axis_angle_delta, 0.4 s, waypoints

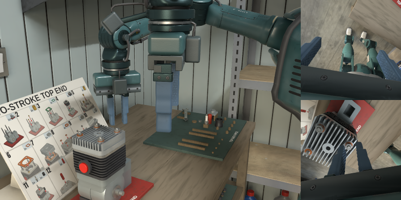R 514 -87 235, -1 1 -100, -89 -46 0, 21. L 357 179 359, 0 0 -100, 0 -100 0, 110. Base. Camera 307 642 516, 16 -94 -29, -99 -17 0

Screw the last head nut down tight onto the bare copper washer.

right position: -4.9 -13.7 2.4; rotation: 0.00 -0.01 1.00 22.9
left position: 0.0 0.0 0.0
base: 0.0 0.0 0.0
